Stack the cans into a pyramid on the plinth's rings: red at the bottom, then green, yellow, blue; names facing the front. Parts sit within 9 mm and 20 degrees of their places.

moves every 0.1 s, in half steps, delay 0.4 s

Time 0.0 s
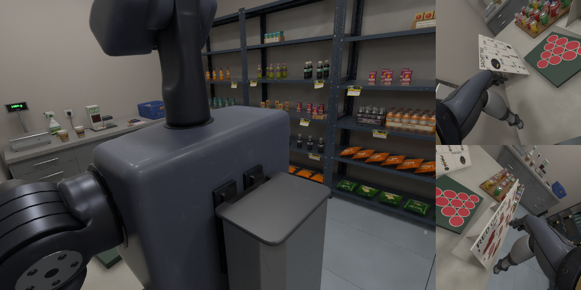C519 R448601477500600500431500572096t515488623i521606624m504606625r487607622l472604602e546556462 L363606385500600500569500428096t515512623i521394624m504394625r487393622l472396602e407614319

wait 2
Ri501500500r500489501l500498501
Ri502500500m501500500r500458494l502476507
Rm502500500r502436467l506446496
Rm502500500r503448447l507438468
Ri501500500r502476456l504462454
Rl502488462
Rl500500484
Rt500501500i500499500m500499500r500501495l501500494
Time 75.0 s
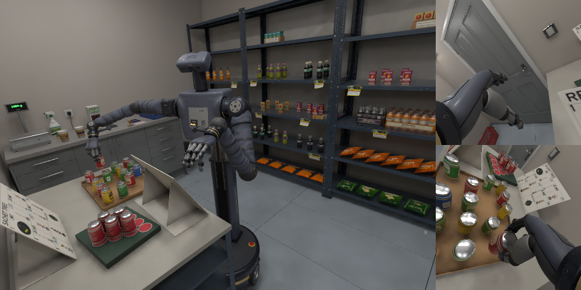C519 R293622598499600500523500403045t515516625i524576626m506576625r491541557l479539553e354561653 L468587448474582449536557573096t515512623i521394624m504394625r487393622l472396602e523631512

R591496391500478500500
R589498391500478500500
R589498391498478498500
R589496391498478498500
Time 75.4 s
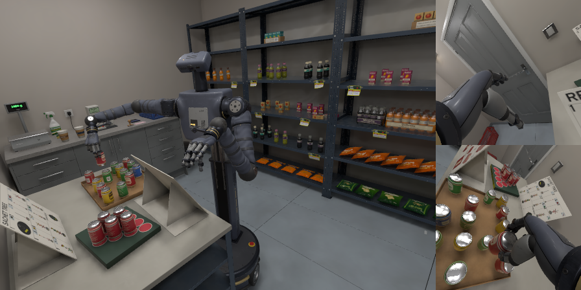C519 R308618578500600501536501407045t515516625i524576626m506576625r490541557l479541552e353560652 L468587448475582449536557573096t515512623i521394624m504394625r487393622l472396602e523631512

R589496391498478498500
R589496393500478500500
R589496393500478500500
R589496391498478500500e467492404 Le502500500
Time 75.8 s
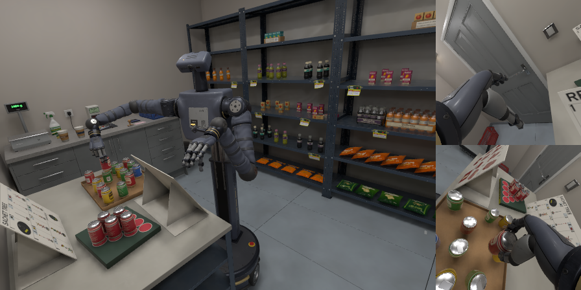C519 R325618558500600500549501413045t515516625i524576626m506576625r490542556l478541551e348559643 L468587448475582449536557573096t515512623i521394624m504394625r487393622l472396602e523631512

R587496392500478500500e471488394
R587494392498478500500e480488386
R589496393498478498500e487494382
R589496391500480498500e498494374
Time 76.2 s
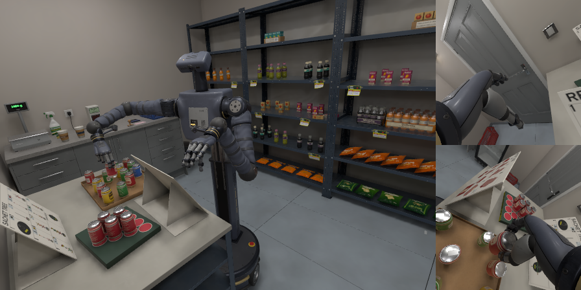C519 R347618531500600501565501424045t515516625i524576626m506576625r490542556l478541551e340559625 L468587448475582449536557573096t515512623i521394624m504394625r487393622l472396602e523631512

R589496391500480500500e508496372
R589496391498478500500e520496372
R589496393498478500500e532502370
R587498393498478500500e544506371
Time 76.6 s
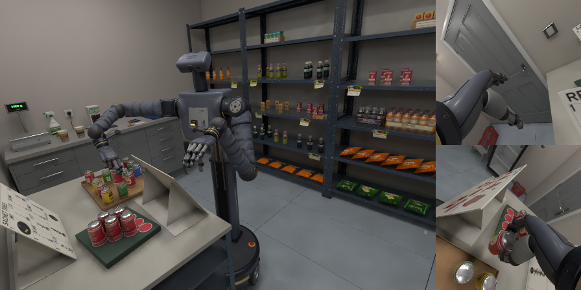C519 R363617511500600500575500434045t515516625i524576626m506576625r490542556l478541551e337557598 L468587448475582449536557573096t515512623i521394624m504394625r487393622l472396602e524630512

R589496393498478500500e558508371
R586496396500478500500e570508378
R583496401500480500500e580510387
R566498420498484500500e573510413
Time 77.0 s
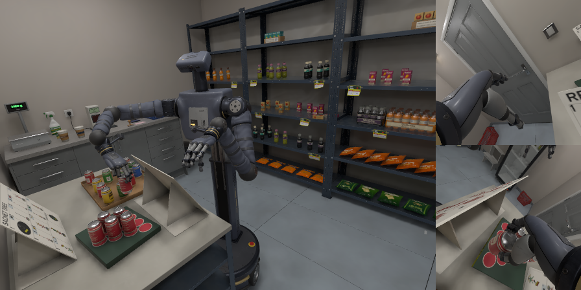C519 R383617487500600501585500447045t515516625i524576626m506576625r490542556l478541551e344557570 L468587448475582449536557573096t515512623i521394624m504394625r487393622l472396602e524630513

R543506451498490500500e552512443
R520528476498496500500e529518472
R505558493498498500500e516532487
R498582500e509544496
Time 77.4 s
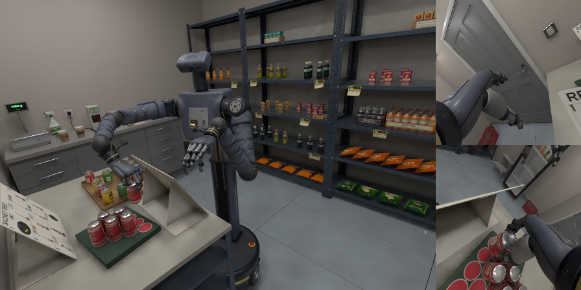C519 R402617463500600501593500462045t515516625i524576626m506576625r490542556l478541551e360559545 L468588448475582449536557574096t515512623i521394624m504394625r487393622l472396602e523631512

R498590500e510548498
R500576500e511542496
R502548502e508526498
R500520502
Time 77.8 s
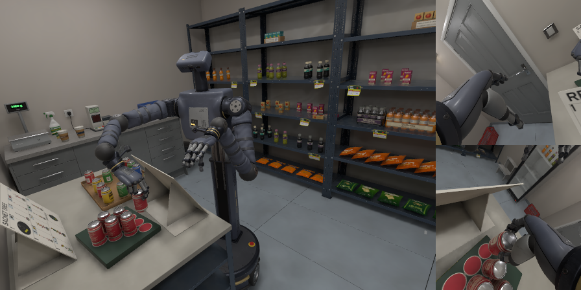C519 R405625460500600500593500464045t515516625i524576626m506576625r490542556l478541551e365566541 L468587448474582449536557573096t515512623i521394624m504394625r487393622l472396602e524630512

hold
hold
R500498500
hold
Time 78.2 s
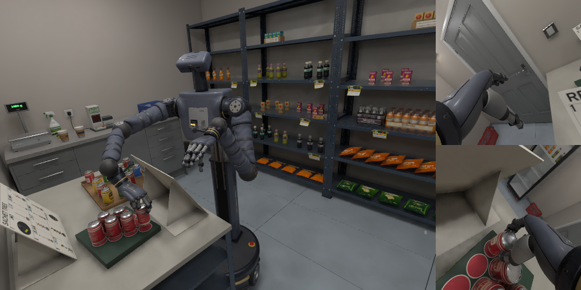C519 R405640460500600500593500464045t515516625i524576626m506576625r490542556l478541551e367572541 L468587448474582449536557574096t515512623i521394624m504394625r487393622l472396602e524630512

R500504500
R498510498
R496514499
R497512496
